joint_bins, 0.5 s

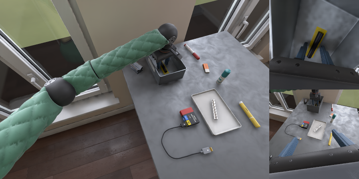R joints -19 73 40 120 -69 66 -44, 610 -519 245, 53 62 -58, 83 -51 22, 110. L joints 74 4 -66 59 60 -96 92, 968 -116 20, 8 -1 -100, -69 72 -6, 40. Torso joints 549. Camera 441 -154 604, 48 21 -85, 30 -95 -6

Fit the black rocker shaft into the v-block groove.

128 128 128 128 128 128 128 255 126 124 128 132 138 115 109 93 128
